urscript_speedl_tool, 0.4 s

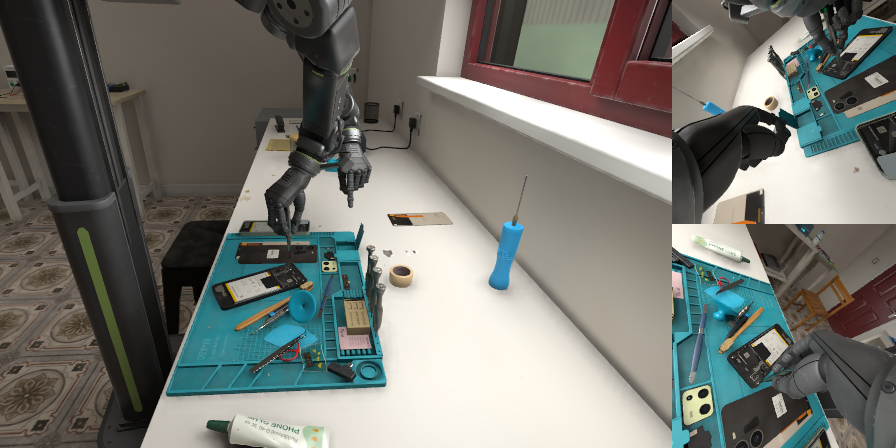R -83 343 645, 2 100 3, -73 4 -68, 3, tips 12 32 104, 20 47 106, 5 48 105, -8 34 52, -18 34 47. L 33 338 818, -6 100 -1, -35 -1 94, 0, tips 28 -65 79, 24 -89 104, 5 -33 54, -8 -32 49, -18 -31 46. Base. Camera 1180, 1 45 89, 100 -2 0

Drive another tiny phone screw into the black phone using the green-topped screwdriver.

speedl(in_tool([0.017, 0.013, -0.002, 0.00, 0.00, 0.06]), a=5) # right
rq_move(255) # right
set_thumb([0.000, 0.000, 0.000]) # right
set_index([0.000, 0.000, 0.000]) # right
set_middle([0.000, 0.000, 0.000]) # right
set_ring([0.000, 0.000, 0.000]) # right
set_little([0.000, 0.000, 0.000]) # right
speedl(in_tool([0.000, -0.001, 0.000, 0.00, 0.00, 0.00]), a=5) # left
rq_move(255) # left
set_thumb([0.000, 0.000, 0.000]) # left
set_index([0.000, 0.000, 0.000]) # left
set_middle([0.000, 0.000, 0.000]) # left
set_ring([0.000, 0.000, 0.000]) # left
set_little([0.000, 0.000, 0.000]) # left
set_base([-0.015, 0.001, 0.082])
